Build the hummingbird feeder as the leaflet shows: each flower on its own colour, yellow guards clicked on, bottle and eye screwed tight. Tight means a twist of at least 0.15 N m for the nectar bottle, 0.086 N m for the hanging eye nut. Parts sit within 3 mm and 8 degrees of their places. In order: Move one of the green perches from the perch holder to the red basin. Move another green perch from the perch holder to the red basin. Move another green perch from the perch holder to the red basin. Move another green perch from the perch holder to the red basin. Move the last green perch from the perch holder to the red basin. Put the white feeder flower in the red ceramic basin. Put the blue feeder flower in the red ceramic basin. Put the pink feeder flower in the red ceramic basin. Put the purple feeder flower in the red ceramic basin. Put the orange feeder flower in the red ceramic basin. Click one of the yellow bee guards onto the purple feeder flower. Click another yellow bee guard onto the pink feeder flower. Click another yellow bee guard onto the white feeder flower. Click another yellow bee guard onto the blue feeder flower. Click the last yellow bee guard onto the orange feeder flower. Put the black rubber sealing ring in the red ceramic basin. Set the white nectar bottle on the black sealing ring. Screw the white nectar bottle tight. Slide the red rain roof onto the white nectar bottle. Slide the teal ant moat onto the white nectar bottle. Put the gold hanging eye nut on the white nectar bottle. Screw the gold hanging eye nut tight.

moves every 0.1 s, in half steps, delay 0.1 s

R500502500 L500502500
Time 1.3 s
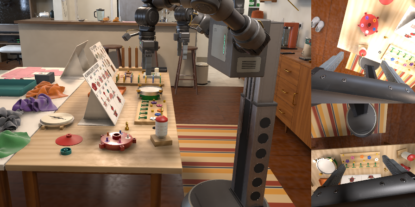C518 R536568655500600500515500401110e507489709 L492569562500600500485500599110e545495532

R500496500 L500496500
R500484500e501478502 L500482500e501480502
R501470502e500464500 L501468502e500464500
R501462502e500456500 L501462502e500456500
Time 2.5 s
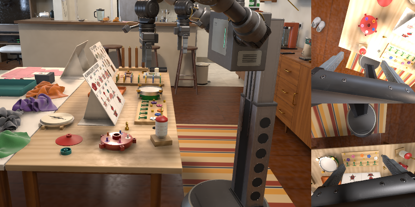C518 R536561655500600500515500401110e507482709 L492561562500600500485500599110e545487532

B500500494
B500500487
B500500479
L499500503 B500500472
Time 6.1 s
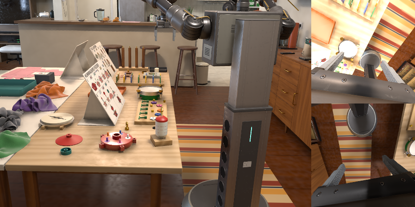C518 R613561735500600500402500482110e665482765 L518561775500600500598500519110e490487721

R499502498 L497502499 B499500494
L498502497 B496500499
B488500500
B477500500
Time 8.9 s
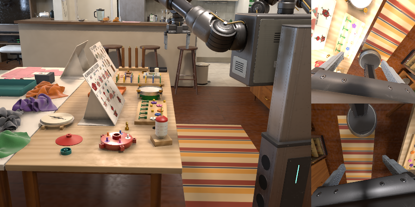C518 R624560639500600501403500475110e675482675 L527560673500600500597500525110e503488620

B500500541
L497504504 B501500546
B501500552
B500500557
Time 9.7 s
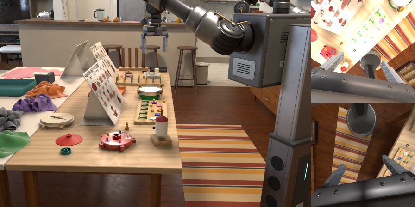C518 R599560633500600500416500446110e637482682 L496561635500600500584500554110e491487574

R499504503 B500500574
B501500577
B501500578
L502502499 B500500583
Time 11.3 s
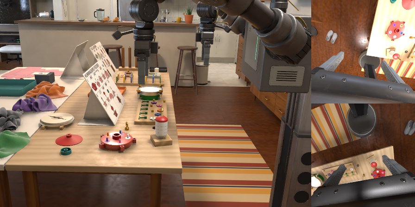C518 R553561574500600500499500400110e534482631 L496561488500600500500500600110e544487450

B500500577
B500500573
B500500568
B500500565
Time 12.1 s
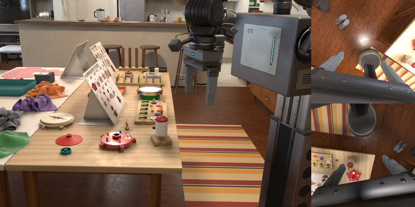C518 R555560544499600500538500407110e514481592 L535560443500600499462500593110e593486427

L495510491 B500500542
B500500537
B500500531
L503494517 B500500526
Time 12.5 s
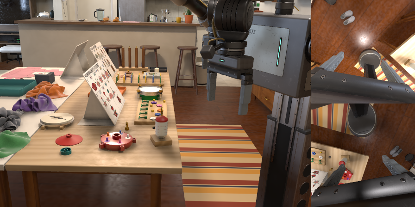C518 R557561533500600501548501412110e511481578 L549562430500600501452499587110e608486423

B500500521
R499502507 B500500515
L497504502 B500500509
L498504501
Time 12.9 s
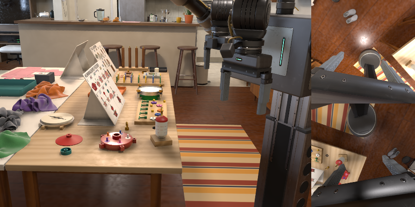C518 R558561531500600500552500415110e510481573 L555561428500600500448500585110e614486422

hold
hold
hold
hold
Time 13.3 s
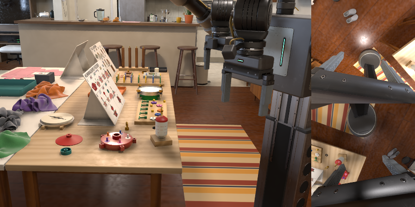C518 R558561530500600500552500415110e510481572 L555561427500600500447500585110e615486422

hold
R499504503500500500460 L503502501
R488510511500504500460e507496492
R476518523500512500460e504490507
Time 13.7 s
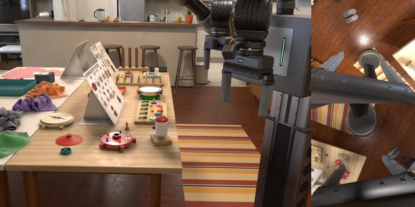C518 R558562530500600500552500414109e510481573 L555561427500600500447500585110e615486422

R458530535498526501500e498488524
R444538543498542501460e486502533
R432546550498560501460e473520538
R429550554500574500460e476518539
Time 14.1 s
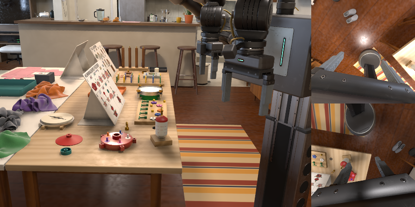C518 R547568538499600500526500403061e505482585 L555561427500600500447500585110e615486422

R428552556501580502465e478518538
R432552559501580502500e475528537
R436552561499580503500
R437552563499580503500
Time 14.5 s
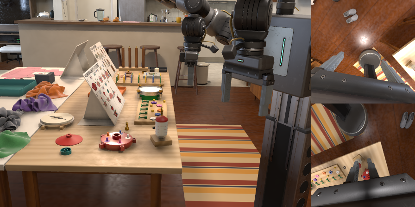C518 R533579549499600501470500405026e499488599 L555561427500600500447500585110e615486422

R438552565501582502500
R439552566501582502500e482538542
R444552568501580502500e493518541
R447552569501578502500e495518540
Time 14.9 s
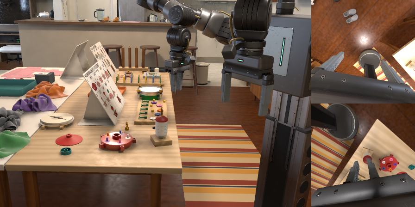C518 R522588560499600502427501431026e495496610 L555561427500600500447500585110e615486422

R450552570501580502500e492530543
R452552573501580502500e493538545
R452554578501580502500e497540548
R453552577501578502500e500542548
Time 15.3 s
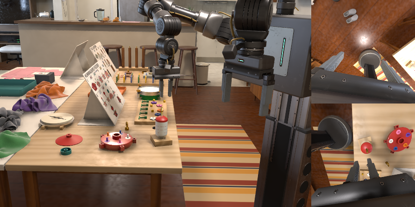C518 R512599574500600503402501482026e494503626 L555561427500600500447500585110e615486422

R456552577501580502500e503548554
R458552576501580502500e507546549
R462554579500580500500e512538546
R463554581500580500500
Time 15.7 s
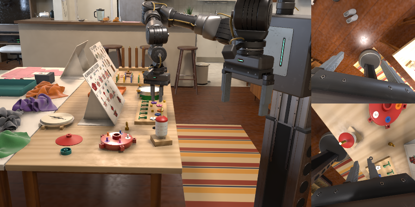C518 R502611591502600503411500545026e498517648 L555561427500600500447500585110e615486422

R465552581500580500500
R471552583502578499500
R476552584502580499500
R482552586501578502500
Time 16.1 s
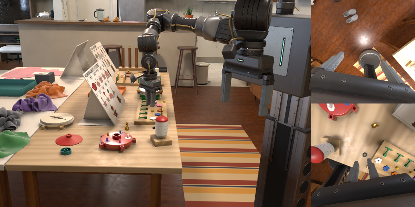C518 R496620605504600502443501582026e503524659 L555561427500600500447500585110e615486422

R485554591501576502500
R487554592500570500500e534536540 Le507510492
R490554584500554500500
R493552568500534500500
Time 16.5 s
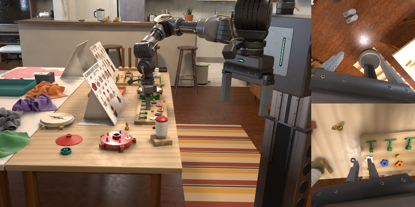C518 R493632625505600500495500600026e515533674 L555561427500600500447500585110e615486422

R495544540500516500500
R497536515
R499524503
R501512502
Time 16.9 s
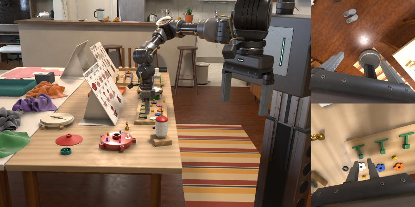C518 R492639630506600500503500600026e516535675 L555561427500600500447500585110e615486422

R501506502
Re491506489
hold
hold
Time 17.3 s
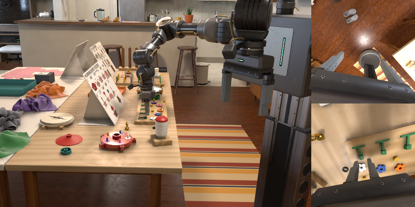C518 R492639630505600500503500600026e516536675 L555561427500600500447500585110e615486422

hold
hold
hold
hold
R500504504
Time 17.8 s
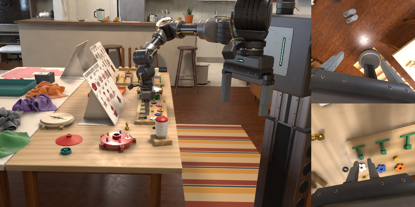C518 R492639630505600500502500600026e516536675 L555561427500600500447500585110e615486422

R501506506
R501508506
hold
hold
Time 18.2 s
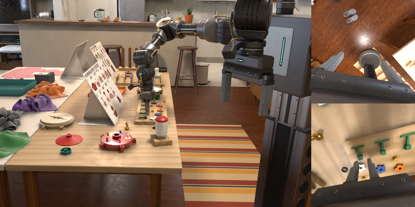C518 R492639630505600500502500600026e516536675 L555561427500600500447500585110e615486422

hold
R487510498500498500500
R476520495
R479530496
R491532500
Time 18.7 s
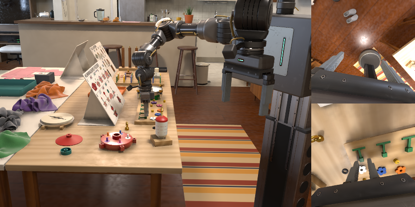C518 R489642629505600500502500600026e513537672 L555561427500600500447500585110e615486422

R499522503498498501500
hold
R502504503
R501504502500500500475
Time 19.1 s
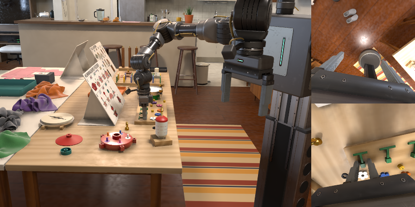C518 R489645629505600500501500600026e513538672 L555561427500600500447500585110e615486422

hold
hold
hold
hold
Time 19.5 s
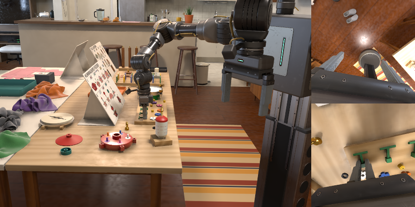C518 R489645629505600500501500600012e513538672 L555561427500600500447500585110e615486422

hold
R499488503
R497470504
R495450498500502500500
R486442487500506500500
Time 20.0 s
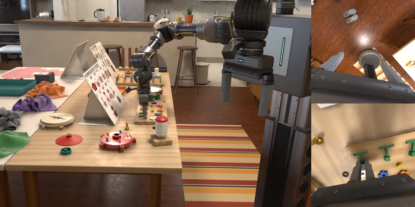C518 R489642629505600500501500600012e514537673 L555561427500600500447500585110e615486422

R463448459500512500500
R440462430500520500500e436480426
R425480407501524502500e419482396
R417490397500528504500e417490384
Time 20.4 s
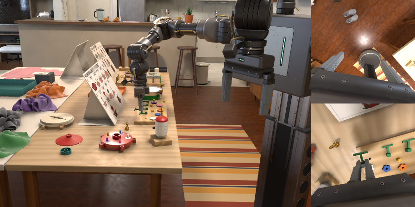C518 R480630619504600499511500599012e506533664 L555561428500600500447500585110e615486422

R416498396500528504500e422496374
R417502397499528503500e432498366
R417502397499530503500
R417502397500530504500
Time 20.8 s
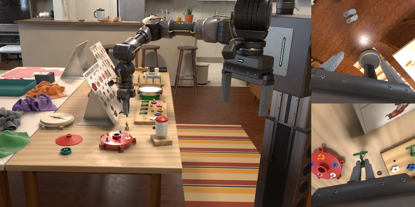C518 R465629600503600499528500596012e496533647 L555561427500600500447500585110e615486422

R420504398502528503500
R426510404502526503500
R439520424500520504500
R455534445499512503500
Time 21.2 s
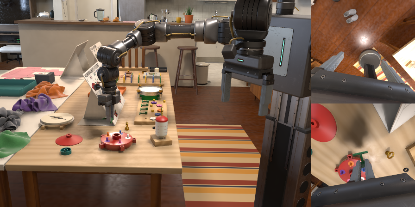C518 R447630577501600500549500587012e488537615 L555561427500600500447500585110e615486422

R476540474
R490536494
R498524505
hold
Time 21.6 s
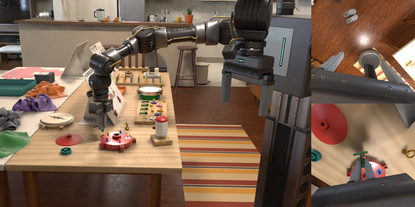C518 R442637571500600500552500585012e488543607 L555561427500600500447500585110e615486422

R502504503
hold
hold
hold
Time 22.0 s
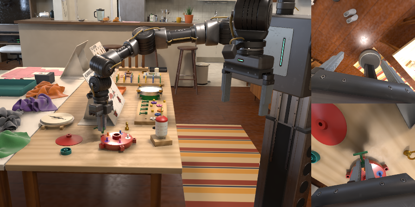C518 R443638571500600500552500585012e488543607 L555561427500600500447500585110e615486422

hold
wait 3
R502500503
hold
hold
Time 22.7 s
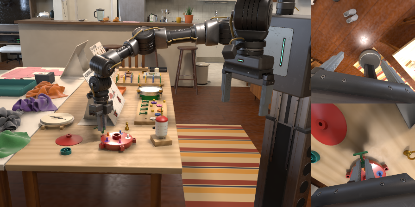C518 R443638571500600500552500586012e488543607 L555561427500600500447500585110e615486422

hold
R504508500
R507512496
R505514497
R503512501
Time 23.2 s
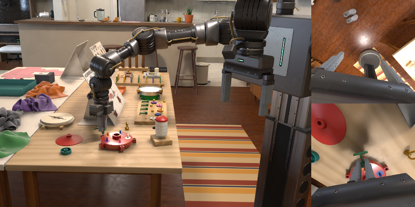C518 R443639571500600500552500586012e488544607 L555561427500600500447500585110e615486422

R502512503
R502510503
R504508503
R504508503500500500500
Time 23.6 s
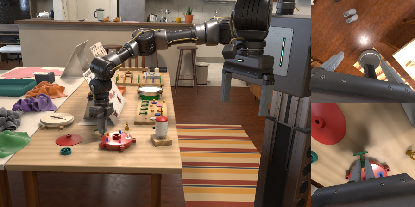C518 R443640571500600500552500586012e489545606 L555561427500600500447500585110e615486422

hold
hold
R504498503
R504486503500500500500
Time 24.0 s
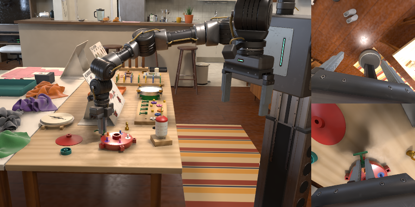C518 R443641571499600500552500586012e489545606 L555561427500600500447500585110e615486422

R504486503504500507500
R502494503507500512500
R501502502
R499506503502500503500
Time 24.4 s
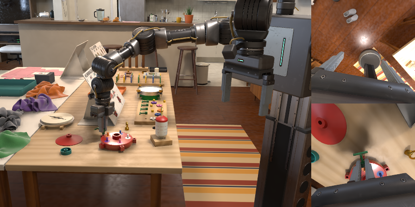C518 R444639571494600503552500586012e488543608 L555561427500600500447500585110e615486422

R499512503
R499512503
R502508503
hold
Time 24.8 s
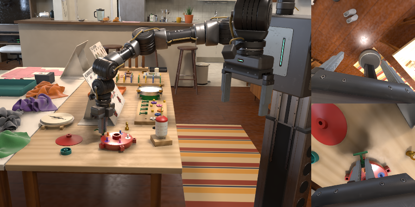C518 R443640571494600504552500585012e488544608 L555561427500600500447500585110e615486422

hold
hold
R501508502
R501514502
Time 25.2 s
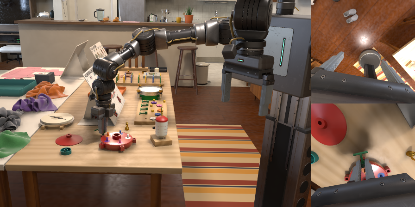C518 R443641571494600504552500585012e489544608 L555561427500600500447500585110e615486422

R501516502
R502514503500500500515
R502510503500500500508
hold
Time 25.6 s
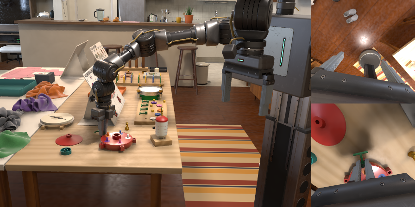C518 R443643571494600504552500585026e489546607 L555561427500600500447500585110e615486422

hold
hold
hold
R501498502
R501484502
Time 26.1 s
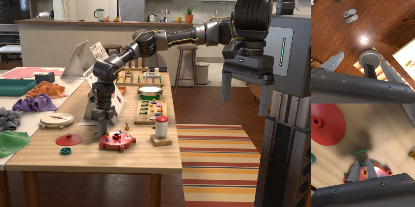C518 R443643571494600504552500585020e489546607 L555561427500600500447500585110e615486422

R503470505500500500505
R510456517500508500500
R521456534500520500500
R533468559498544501500e500472553
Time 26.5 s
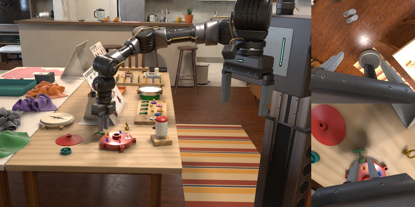C518 R445635573494600504557500582025e488541613 L555561427500600500447500585110e615486422

R544484578497568499500
R549496587499582498500
R550500584499584498500
R549502580499584498500
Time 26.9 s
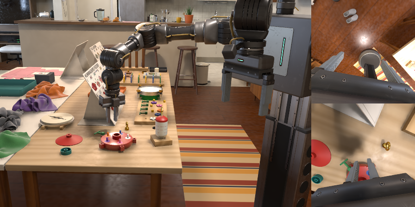C518 R454633589496600506591501542025e491540632 L555561427500600500447500585110e615486422

R548502578499584498500
R548502581499586498500
R548504581499584498500e521496555
R549504583499586498500
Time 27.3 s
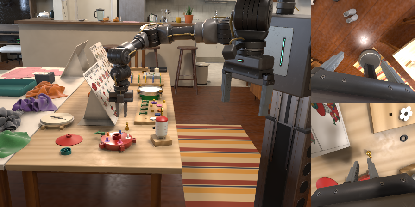C518 R464632605501600506599500484025e497541648 L555561427500600500447500585110e615486422

R548504581500584500500
R546502578498584501500
R549504580498586501500
R547502579497586499500
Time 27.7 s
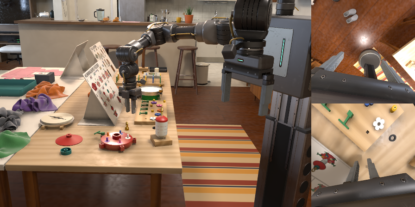C518 R474632621503600504572501430025e507540664 L555561427500600500447500585110e615486422

R547504579499584498500
R547506579499582498500
R548508581500580500500
R547512579500568500500
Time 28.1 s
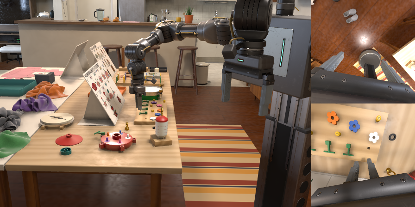C518 R482633635505600502528500404025e515539674 L555561427500600500447500585110e615486422

R542518571498548501500
R528526546498526501500
R513532523
R501526506
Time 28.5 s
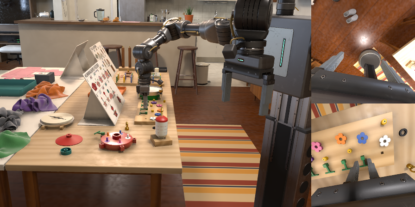C518 R490637647505600500498500400025e525536683 L555561427500600500447500585110e615486422

R498516501
hold
hold
hold
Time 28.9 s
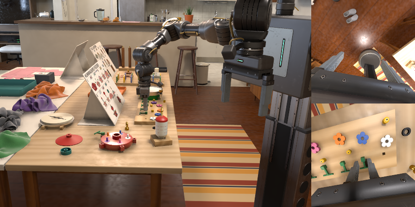C518 R489638647505600500498500400025e525537683 L555561427500600500447500585110e615486422

hold
hold
hold
hold
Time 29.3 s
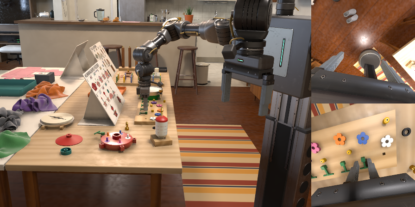C518 R489638647505600500499500400025e525537683 L555561427500600500447500585110e615486422

R499506503
R498506501
hold
hold
hold
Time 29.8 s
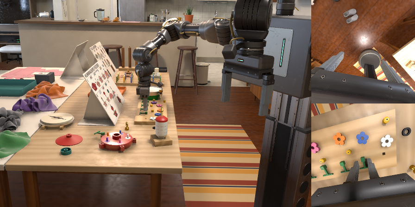C518 R489639646505600500499500400025e525537683 L555561427500600500447500585110e615486422

hold
R499516503499502498500
R499528503
R501532502
R502528503
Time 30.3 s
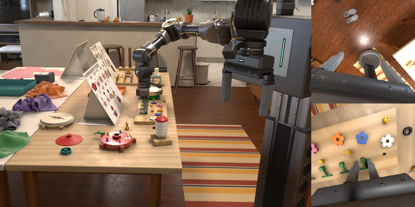C518 R489642646505600500498500400025e523538681 L555561427500600500447500585110e615486422

R501518502
hold
R499504503
R499504503500502500475
